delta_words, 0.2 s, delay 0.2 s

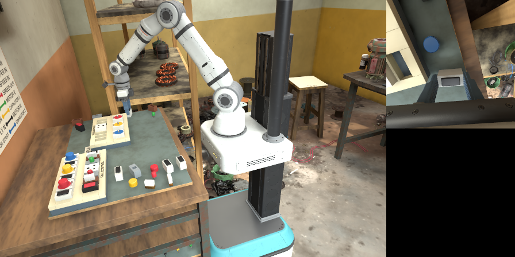R -374 524 1222, 1 100 0, -6 0 100, 45. Base. Camera 566, -3 47 88, 100 7 0

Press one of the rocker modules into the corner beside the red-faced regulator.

R left 3 up 19 near 6 cw 6 close 9 B500500500
